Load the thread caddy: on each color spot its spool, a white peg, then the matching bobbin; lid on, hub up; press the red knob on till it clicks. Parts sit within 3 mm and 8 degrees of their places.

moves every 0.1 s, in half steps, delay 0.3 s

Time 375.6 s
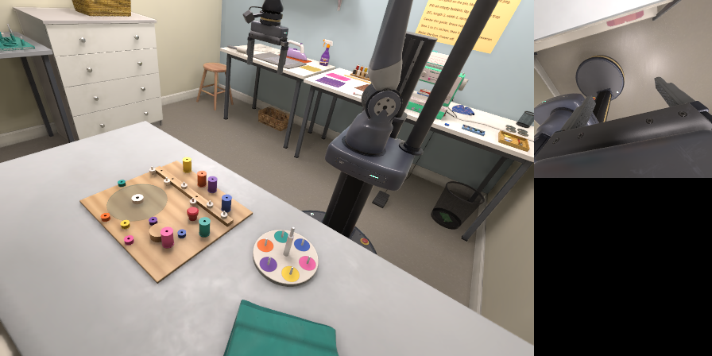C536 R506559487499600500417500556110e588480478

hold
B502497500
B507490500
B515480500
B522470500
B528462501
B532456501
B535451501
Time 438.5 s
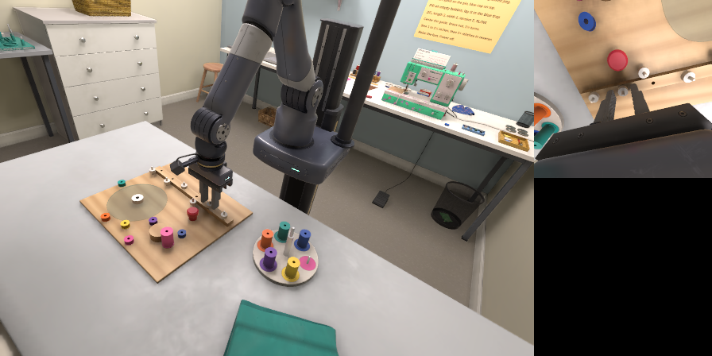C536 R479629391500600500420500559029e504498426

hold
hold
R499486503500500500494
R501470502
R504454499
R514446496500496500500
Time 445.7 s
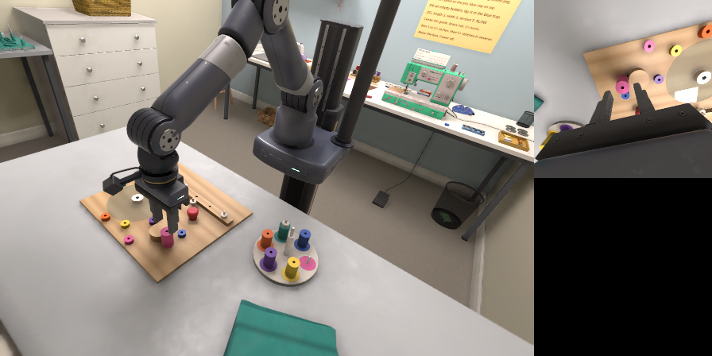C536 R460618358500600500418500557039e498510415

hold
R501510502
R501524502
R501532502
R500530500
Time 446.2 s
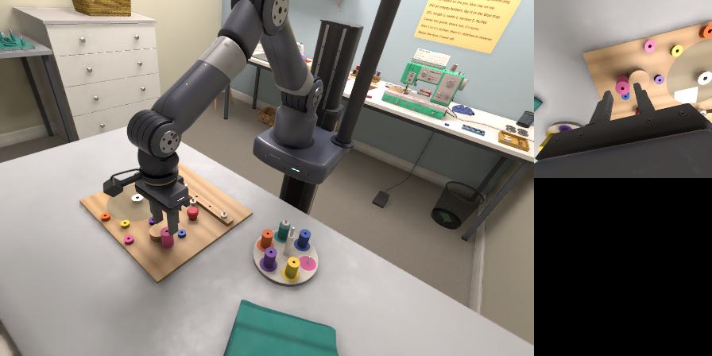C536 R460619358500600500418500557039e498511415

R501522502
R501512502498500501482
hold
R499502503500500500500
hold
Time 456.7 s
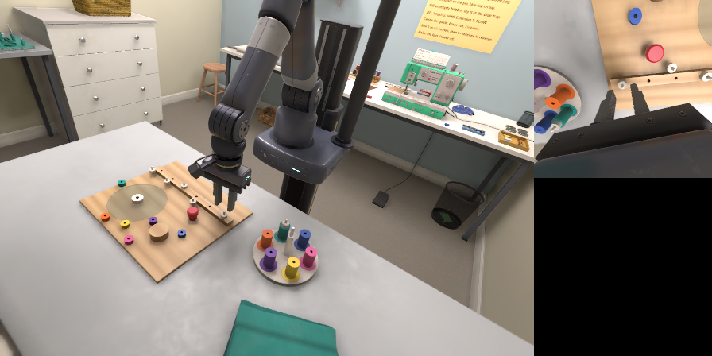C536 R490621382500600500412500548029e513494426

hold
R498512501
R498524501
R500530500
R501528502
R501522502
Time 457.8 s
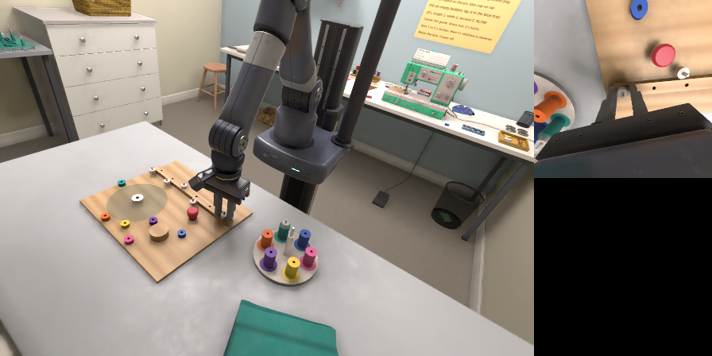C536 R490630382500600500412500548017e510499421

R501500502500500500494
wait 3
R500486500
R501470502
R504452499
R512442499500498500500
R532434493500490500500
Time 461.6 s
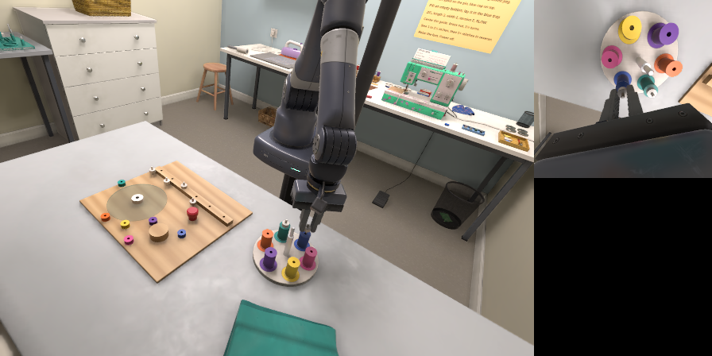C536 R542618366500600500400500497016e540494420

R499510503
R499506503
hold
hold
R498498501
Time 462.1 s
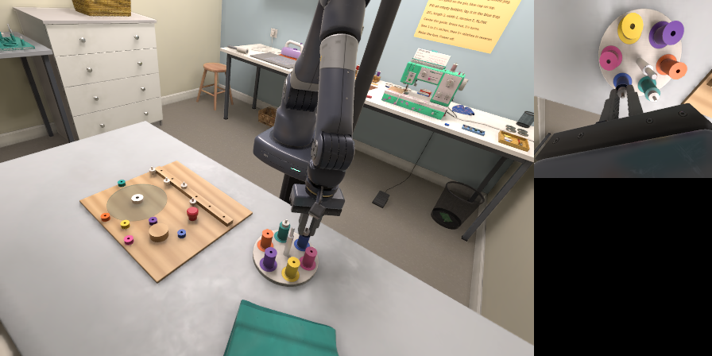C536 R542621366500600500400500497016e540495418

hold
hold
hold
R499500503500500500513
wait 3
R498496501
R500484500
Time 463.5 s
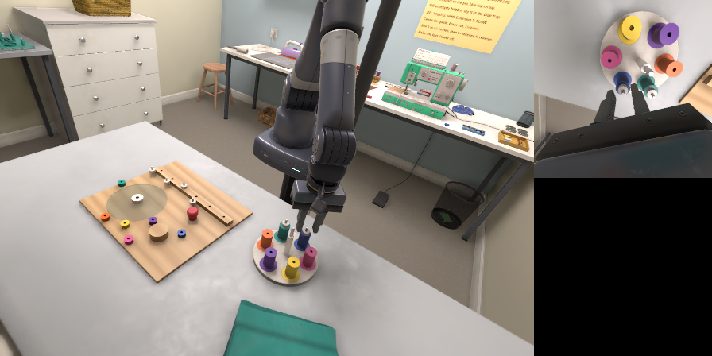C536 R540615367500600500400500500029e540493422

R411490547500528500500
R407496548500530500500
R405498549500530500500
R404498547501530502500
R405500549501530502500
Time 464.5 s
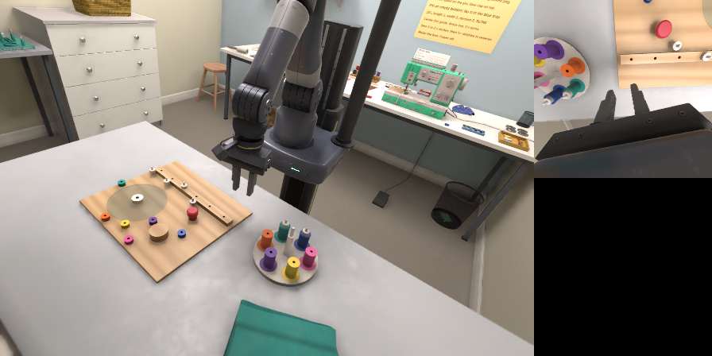C536 R493610391501600500413501549029e520487437

R406502546501530502500
R406508546501528502500
R415520542501526502500
R428530536501522502500
R449536524499516503500
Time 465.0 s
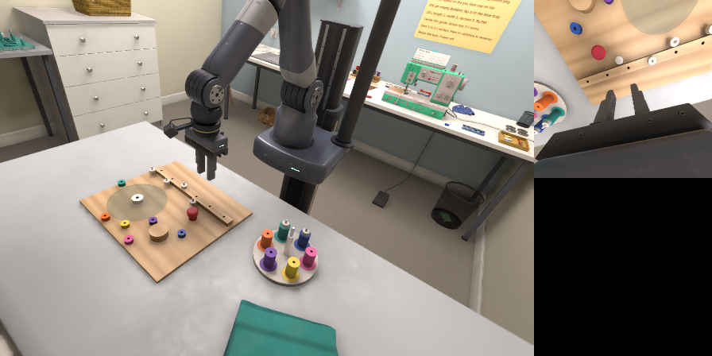C536 R467612403501600500430500571029e508489442

R470538516498510501500
R488530508
R497520502
R501510502501500502500
R500504500
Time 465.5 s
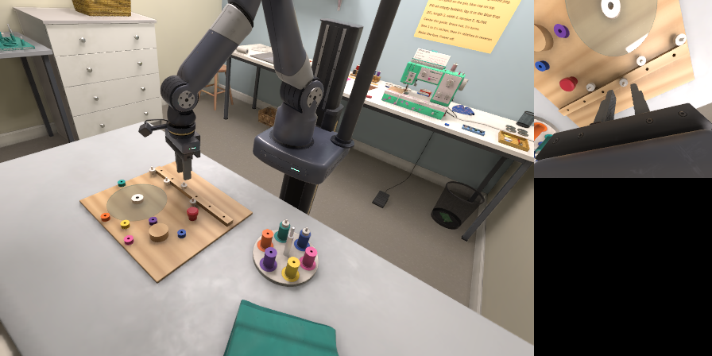C536 R457620408500600500438501579029e497494440

hold
R501500502
hold
hold
hold
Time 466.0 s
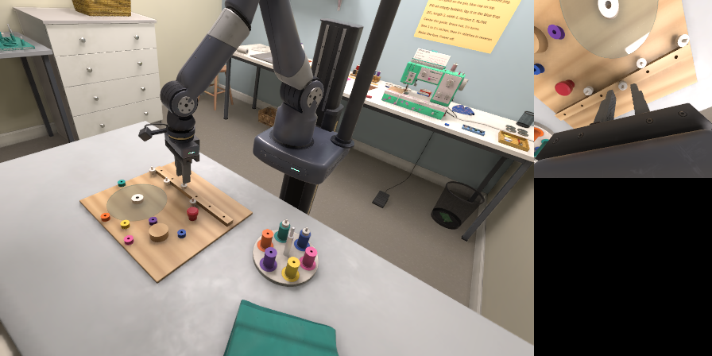C536 R457622408500600500438500579029e496495439

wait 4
R500512500
R500524500
R500530500
R501528502
R501520502
R501514502500500500482
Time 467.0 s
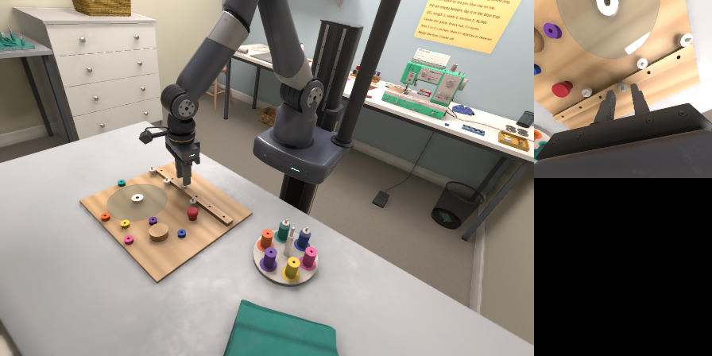C536 R457625408500600500438500579029e494497437

R500506500
R500502500
hold
hold
R501486502500500500494
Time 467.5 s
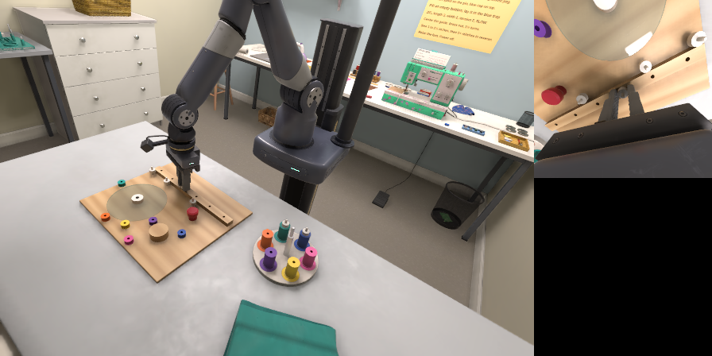C536 R457630408500600500438500579017e492499436

R501470502
R504454499
R512446492500496500500
R529442478500490500500
R547444466500484500500
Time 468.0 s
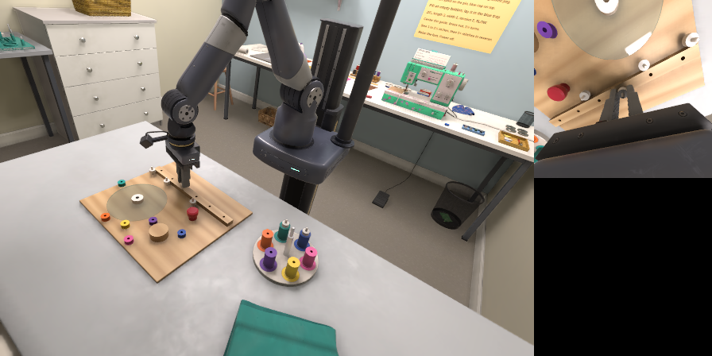C536 R457624408500600500438500579016e495496438

R564456455499480498500
R574472448499476498500
R579486445500474500500
R580494444500472500500
R579498442499472498500
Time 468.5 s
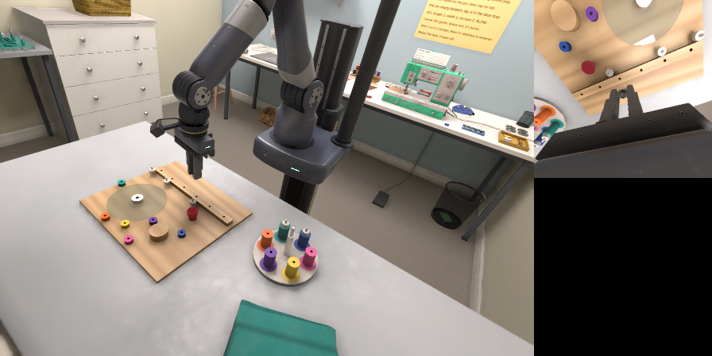C536 R471611398500600500427500568016e508489439

R579498442499474498500
R579500442499474498500
R579500442499474498500
R579500442499474498500
R579500442500474500500
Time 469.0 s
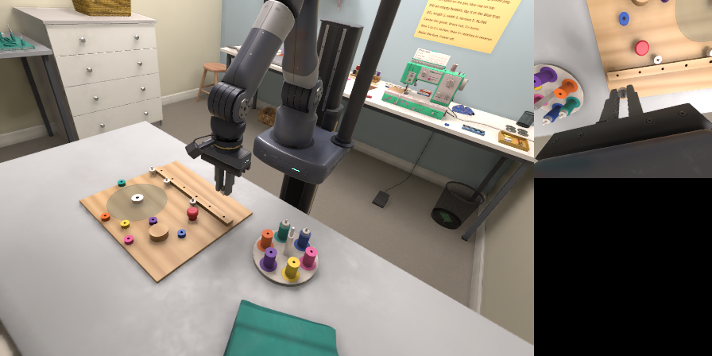C536 R493611382500600500412500547016e518489432

R574504448500474500500
R565508454499478498500
R549514465499484498500
R534518475499488498500
R520518487499492498500
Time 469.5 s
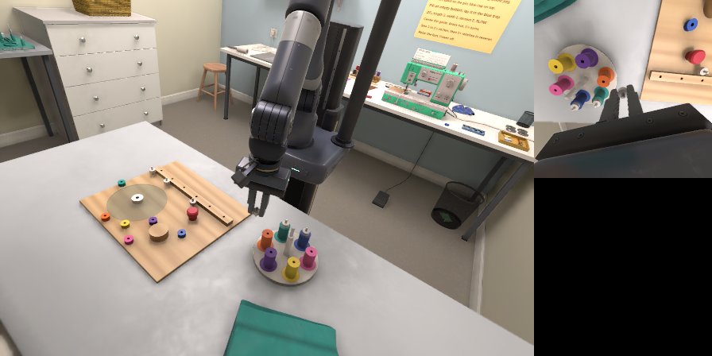C536 R515612366500600500403500524016e527492424

R508514494
R502508499
R501504502
R499500503498500501500
hold
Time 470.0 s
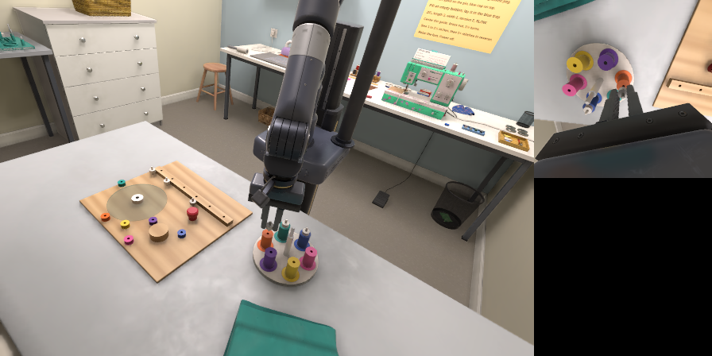C536 R519616363501600500402501519016e529495419

hold
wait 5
R498500504498500501500
R498504504494500506500
R498508504493500507500
R498510501
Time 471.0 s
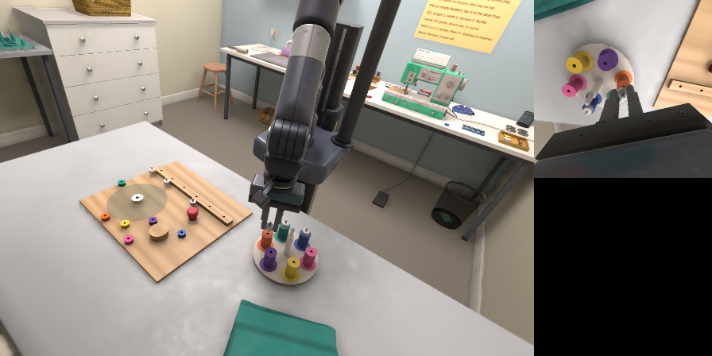C536 R519616363500600499402500519016e529495419

R498510501
R501510502
R501510502
R499510503
R499510503
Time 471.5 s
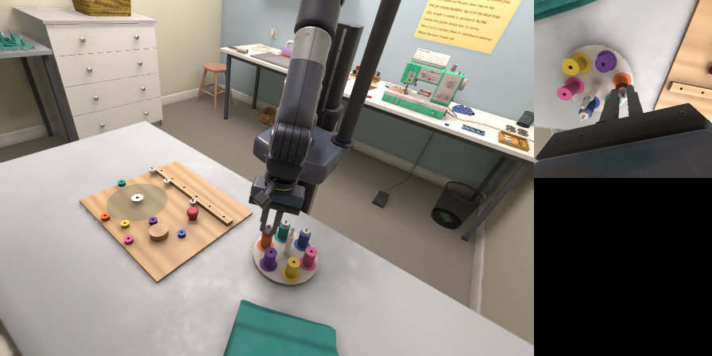C536 R518619363497600496402497519016e529496419

R499508503
hold
hold
R498498501
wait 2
R501500502
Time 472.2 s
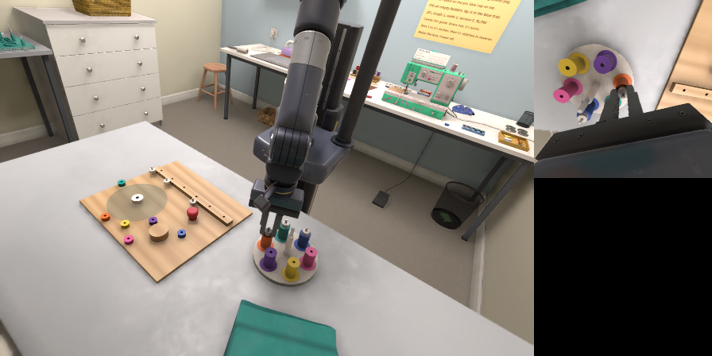C536 R518621363497600496402497519016e529496418

R501500502500500500513
hold
hold
hold
R499498503
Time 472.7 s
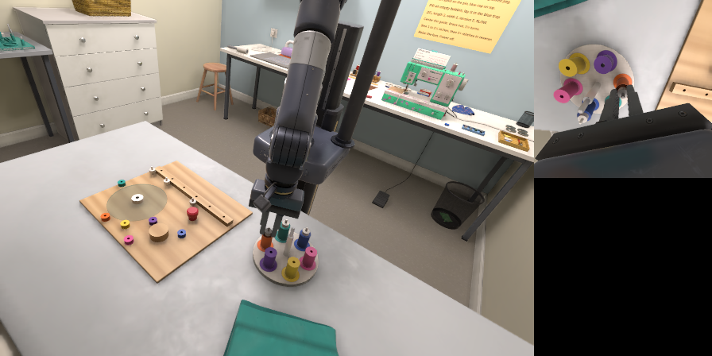C536 R519621363497600496402497519025e529497417

R499490503
R498476501
R490462507500502500500
R480452513500504500500
R457458526502510499500
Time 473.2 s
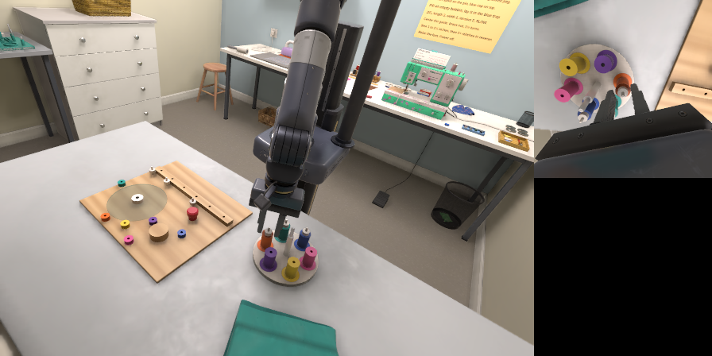C536 R518619363497600496402497519029e529495419

R435472539502518499500
R418486547502522499500
R412496552502522499500
R409500554501522497500
R407500555501524497500
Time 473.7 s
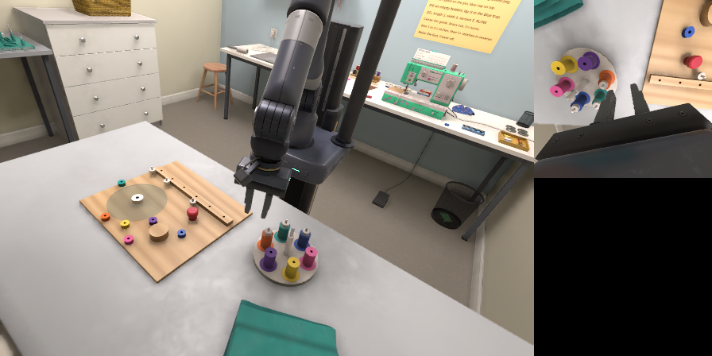C536 R505610371497600498405498531029e524490428

R409502554502524499500
R410506553502524499500
R417516548502520499500
R427526542502518499500
R446534531502514499500
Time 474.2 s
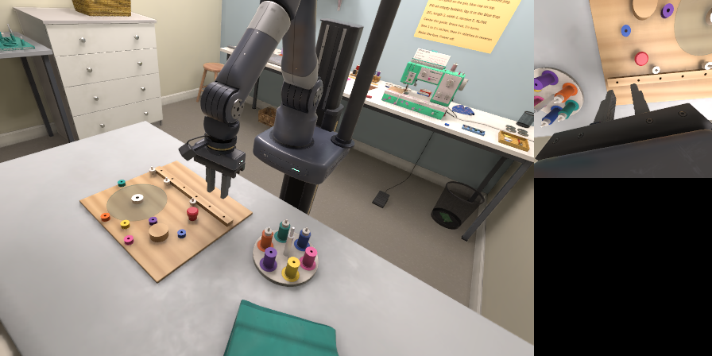C536 R480611385499600499414500551029e512491434

R466538521500510500500
R483532511
R494522506
R499512503501500502500
R500506500
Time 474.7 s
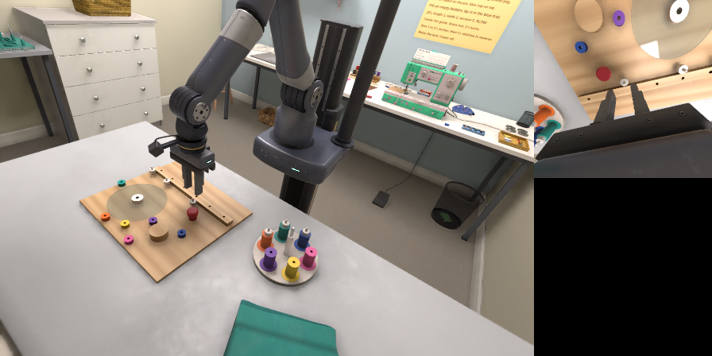C536 R467620392500600499420501560029e502495432

hold
hold
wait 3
R501510502
R501524502
R501530502
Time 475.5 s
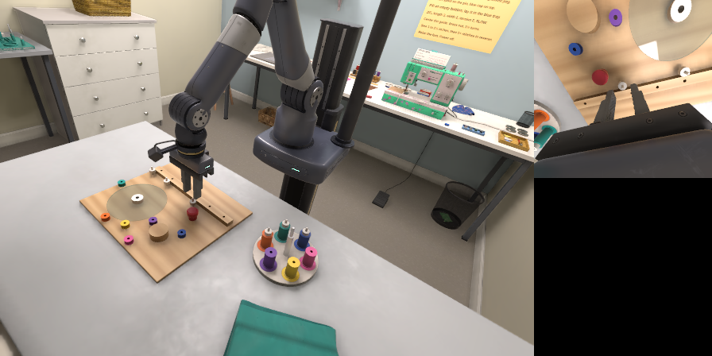C536 R467622392500600500420500560029e501496431

R499528503
R499522503
R500512500500500500482
R501506502
R501502502
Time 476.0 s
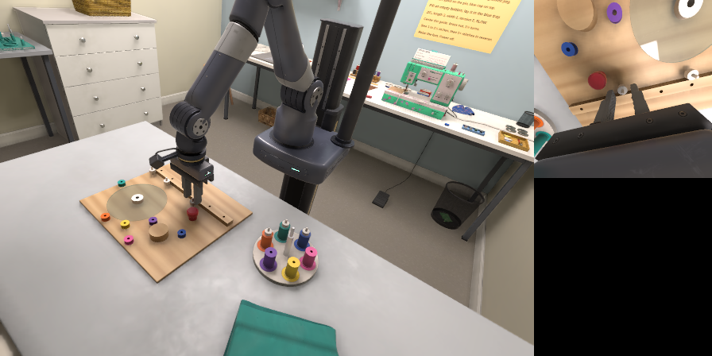C536 R467628392500600500420500560029e498500428

hold
hold
R500500500500500500494
hold
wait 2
R501486502
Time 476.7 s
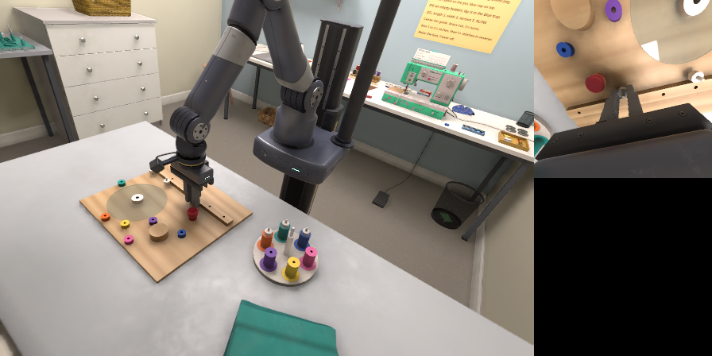C536 R467630392500600500420500560016e498501427

R501470502
R503452501
R506440498500498500500
R517428493500496500500
R530424484500492500500
R548426475500488500500
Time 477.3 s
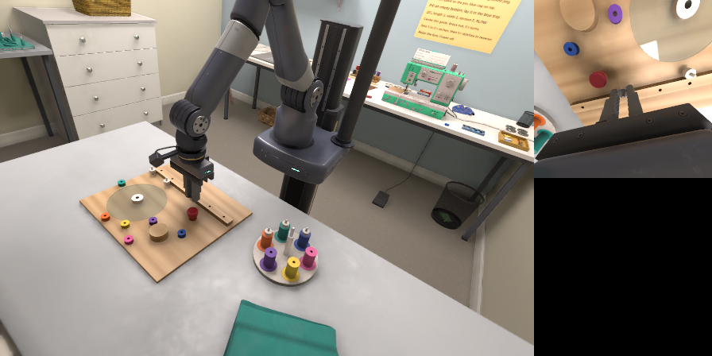C536 R467622392500600500420500560016e502496432

R564434469499484498500
R577448463499480498500
R583462459500478500500
R587474457500478500500
R588482456499478498500
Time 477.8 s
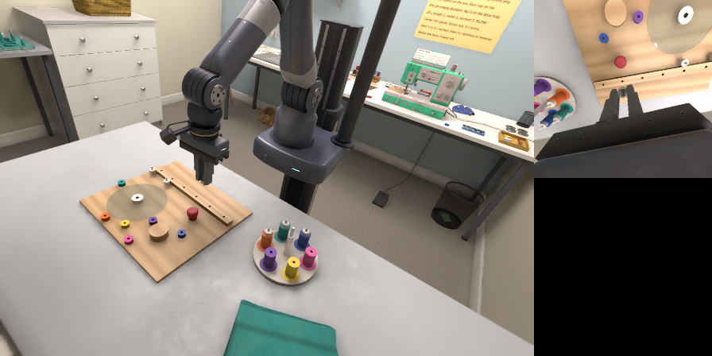C536 R482602385500600500413500549016e516487438

R587490454499478498500
R590494454500478500500
R590498454502476499500
R590502454499476498500
R590506454499476498500
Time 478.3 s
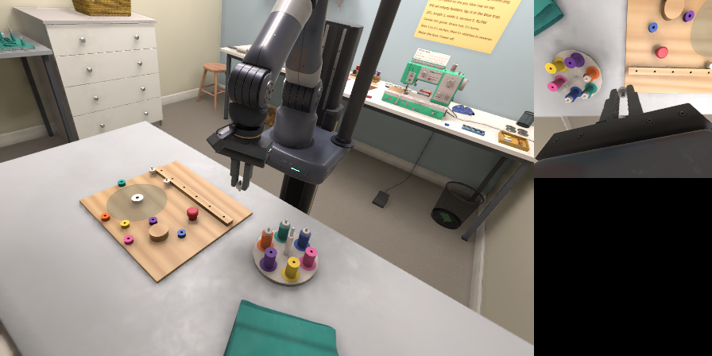C536 R503598374499600500405499532016e526486435

R588510456499478498500
R585518455499478498500
R580528458499478498500
R570540465499482498500
R555550475500486500500
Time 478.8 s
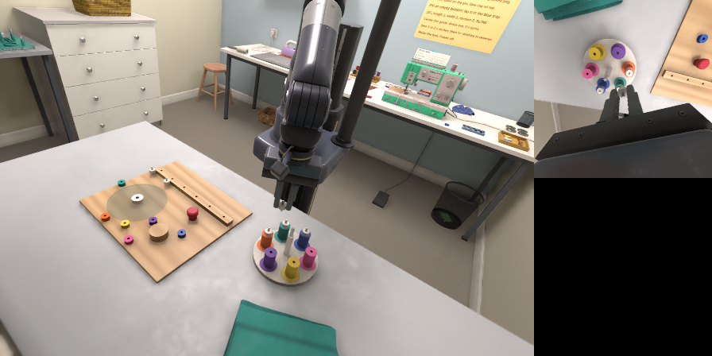C536 R528600361500600500401500511016e535490426

R537550483500490500500
R519544492
R505530497
R501520502
R499510503
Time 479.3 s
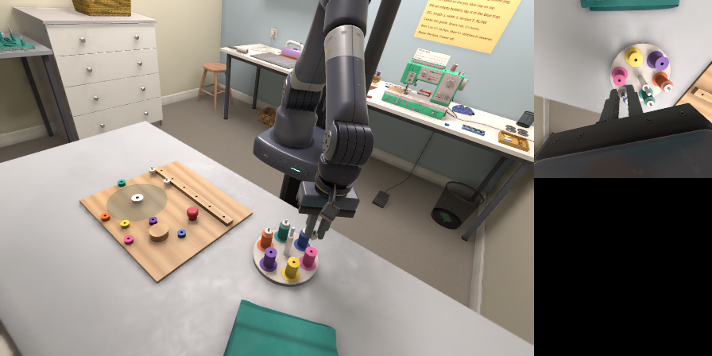C536 R544612353500600501400500497016e541497415

hold
R498498501
hold
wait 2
R499500503
R499504503
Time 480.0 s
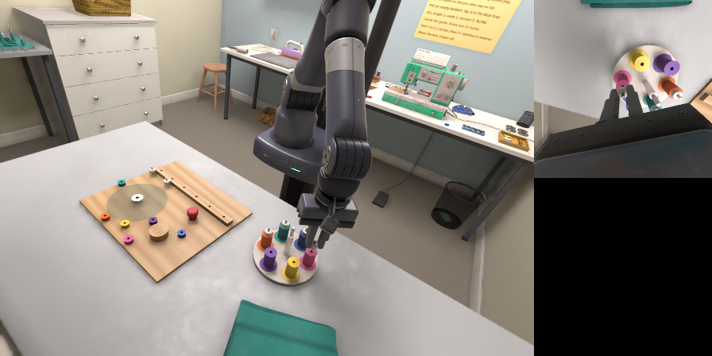C536 R544616352500600500400500497016e541499414

R499508503
R499510503
R499510503
R499510503
R499510503
R499510503
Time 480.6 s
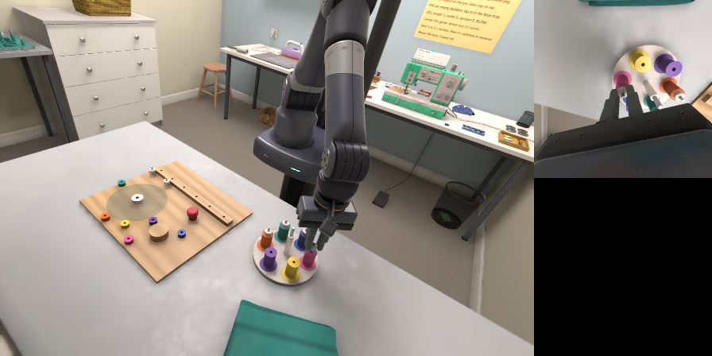C536 R544618353500600500400500497016e541500413

R499510503
R498506501
hold
R498502501499498498500
hold
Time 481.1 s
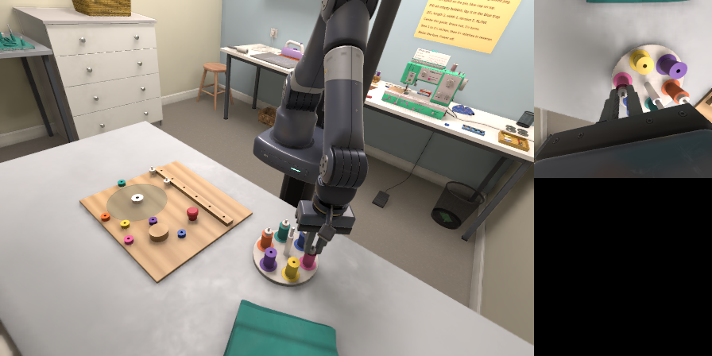C536 R544621353500600500400500497016e541501411

hold
R498498501
hold
hold
hold
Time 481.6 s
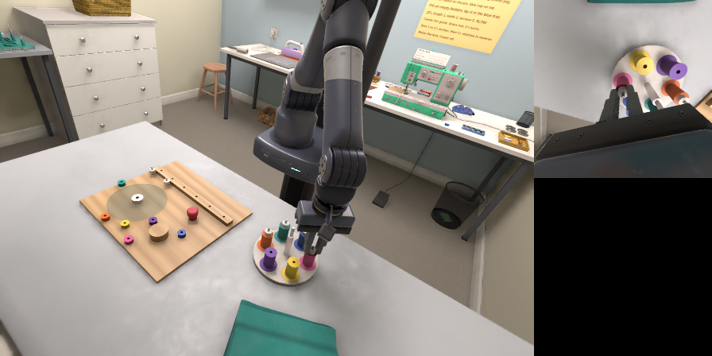C536 R544621353500600500400500496016e541501411

hold
R499498503500500500513
hold
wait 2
R498494501
R499480503
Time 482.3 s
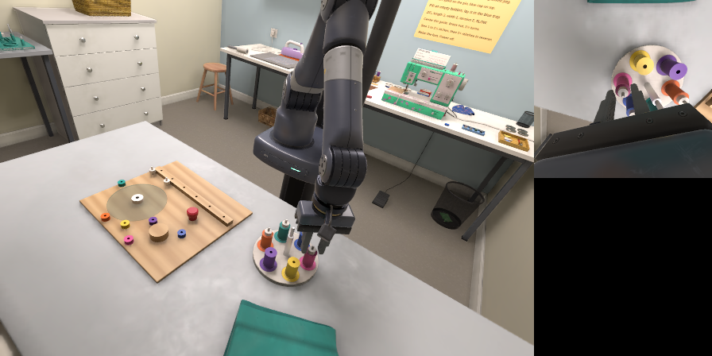C536 R544621353500600500400500496029e541501411

R498464504500502500500
R494448506
R480438513500506500500
R461434524500512500500
R442442536500518500500
R426456547500522500500
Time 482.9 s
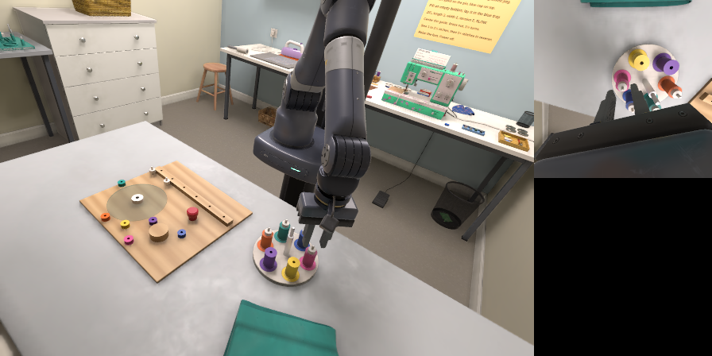C536 R543612353500600500400500497029e540496418

R415472552500524500500
R410486553500526500500
R410494553501526502500
R410498556501526502500
R410498556500526500500
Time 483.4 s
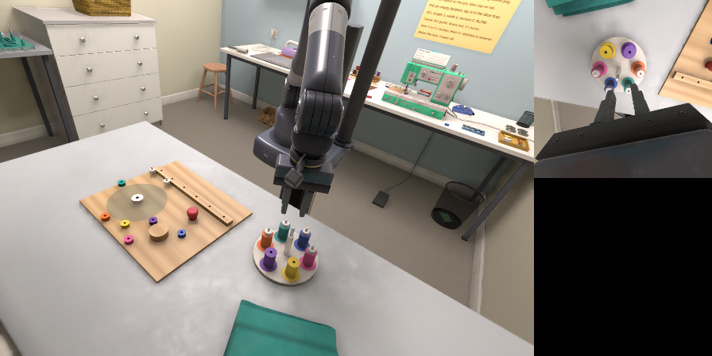C536 R525600364501600500401501516029e532488431

R411498554500528500500
R411500554501528502500
R411500554501526502500
R410500556501526502500
R411500554500526500500
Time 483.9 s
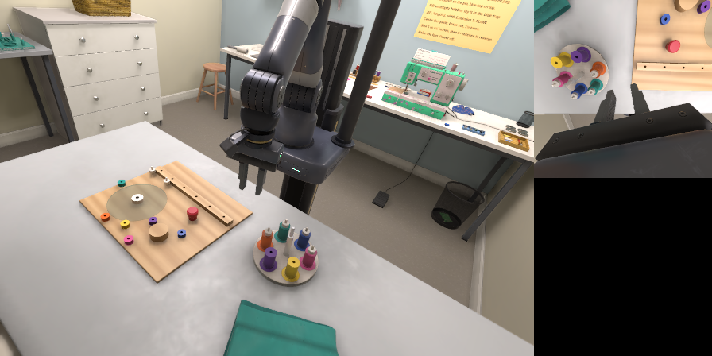C536 R500600378501600500409501541029e523486438

R409500554500528500500
R410502553501528502500
R413508553501526502500
R412514552501526502500
R412522552501526502500
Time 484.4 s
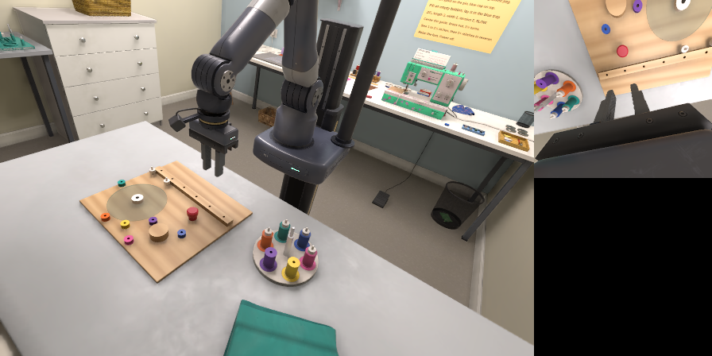C536 R475600393501600500422501563029e514486443

R416534551500524500500
R426544544500522500500
R440554536501518502500
R457558526499512503500
R475554517499508503500
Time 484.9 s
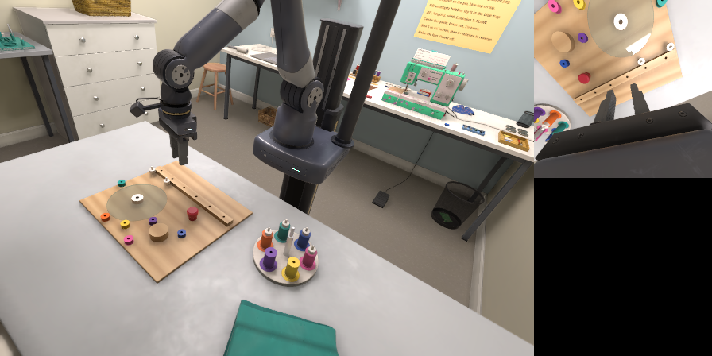C536 R452606407501600500439501579029e499491444

R488542508
R498528504
R501516502500500500500
hold
R500502500
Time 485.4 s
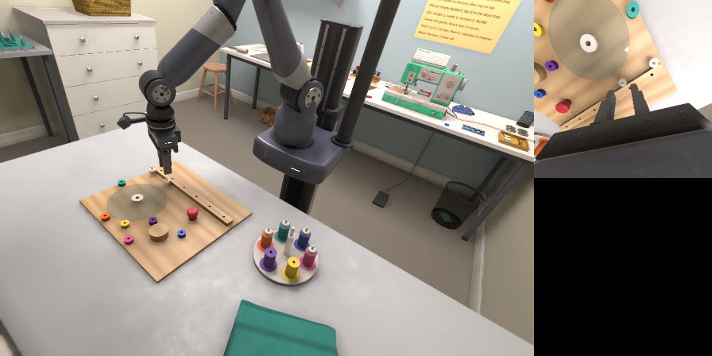C536 R443620412500600500446500584029e490498442

hold
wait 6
R503498501
hold
hold
hold
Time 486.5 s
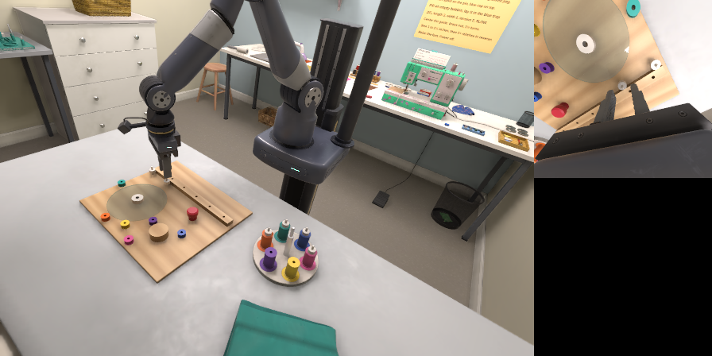C536 R443622412500600500446500584029e489499442

R501512502
R501524502
R501530502
R500530500
R500522500
R501512502500500500482
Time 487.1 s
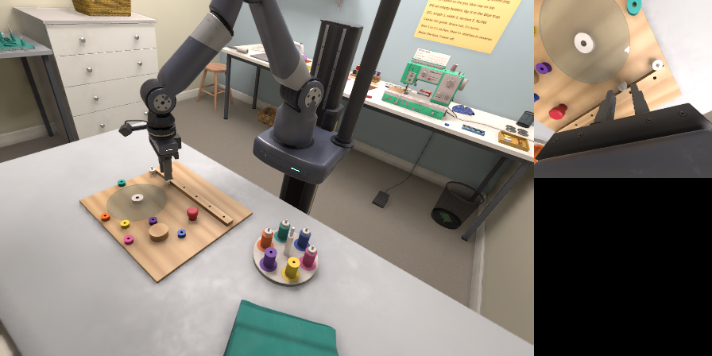C536 R444625412500600500446500584029e487501440

R501506502
hold
hold
hold
R501486502500500500494
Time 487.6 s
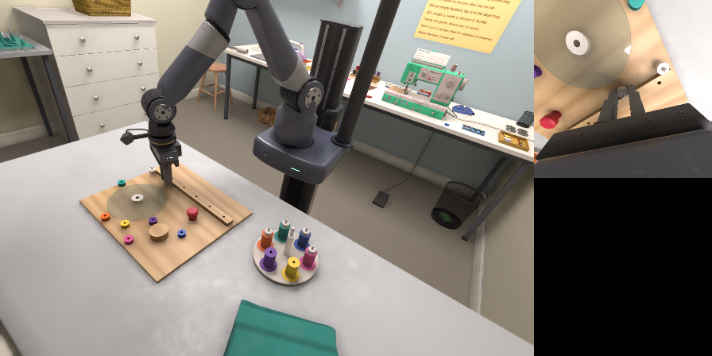C536 R444630412500600500446500584017e485503439

R503470501
R507450496
R515440490500496500500
R534436475500488500500
R553442457500482500500
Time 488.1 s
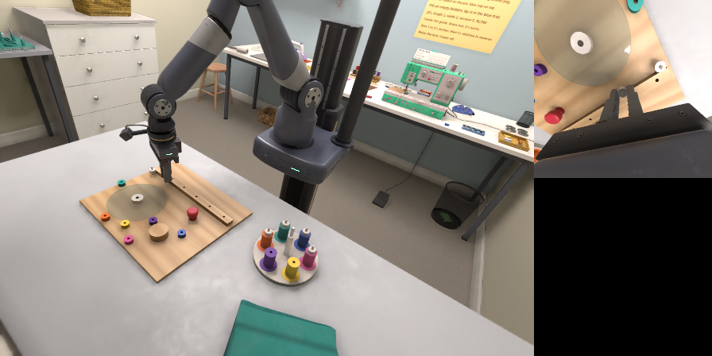C536 R444624411500600500446500584016e489500441

R570456443500478500500
R580474437500476500500
R586488431499472498500
R586496431499472498500
R585500433499472498500
